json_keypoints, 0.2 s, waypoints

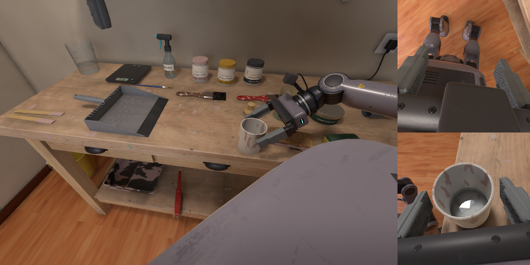R 327 -397 72, 41 70 -58, 86 -51 0, 94. L 340 -34 374, 0 0 -100, 0 -100 0, 94. Camera 126 -49 400, 59 -43 -68, -59 -81 0
{"right": {"points": [277.9, -481.2, 141.4, 278.4, -367.9, 72.0, 376.5, -426.0, 71.6]}, "left": {"points": [339.8, -33.6, 494.5, 339.8, -90.7, 374.5, 339.8, 23.3, 374.4]}}

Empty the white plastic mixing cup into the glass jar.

{"right": {"points": [286.5, -465.6, 126.9, 287.2, -352.4, 57.4, 385.2, -410.6, 57.2]}, "left": {"points": [339.9, -33.6, 494.4, 339.8, -90.7, 374.5, 339.8, 23.3, 374.3]}}
